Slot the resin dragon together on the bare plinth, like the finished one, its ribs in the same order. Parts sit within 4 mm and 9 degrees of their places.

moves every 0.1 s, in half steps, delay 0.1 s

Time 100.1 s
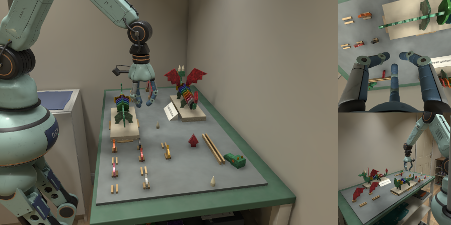C523 R476590481499600500554500584026t500479646i518511647m482511647e406476491

R542512444500536500500
R540516445500536500500
R538520446498536499500
R536528447498536499500
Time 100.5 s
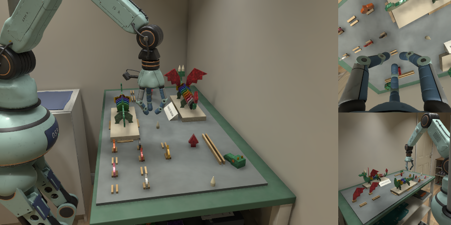C523 R485593469499600501575500566026t500479646i518511647m482511647e414481486

R536534452500536497500
R537538450500538497500
R536542452498536499500
R533544455498534499500
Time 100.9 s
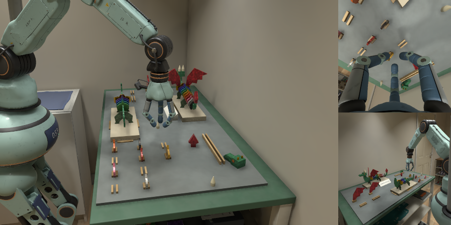C523 R493600458500600500590500543026t500479646i518511647m482511647e422489480

R531542458500532500500
R526532465500528500500
R518524476498520499500
R509514487500510497500
